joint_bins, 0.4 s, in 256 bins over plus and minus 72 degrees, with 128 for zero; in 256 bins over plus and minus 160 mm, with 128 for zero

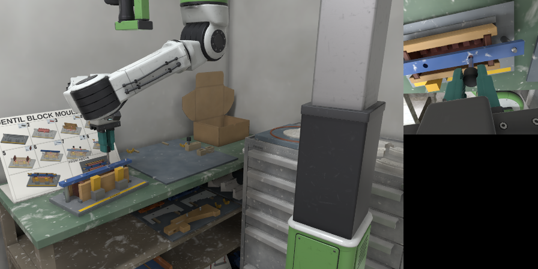R joints -85 70 99 116 -68 -91 -33, 658 142 159, 0 0 -100, 2 -100 0, 20. Torso joints 575. Base. Camera -296 795 515, 60 -75 -27, -78 -62 0

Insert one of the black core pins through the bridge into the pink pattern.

128 127 129 127 130 129 129 1 128 128 128 128
